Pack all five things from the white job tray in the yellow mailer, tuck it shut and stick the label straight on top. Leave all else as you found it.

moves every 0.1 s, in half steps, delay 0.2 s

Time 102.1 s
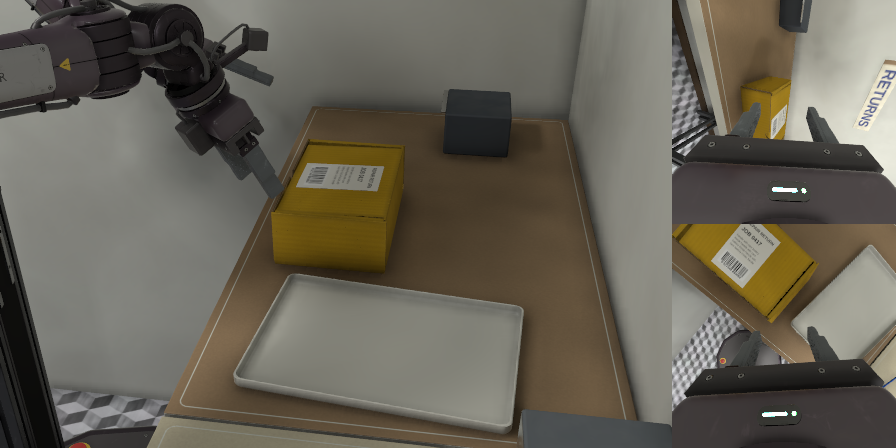C531 R478613471540590518558490419066e397558393 L474615540593534484534406495066e355544576

done
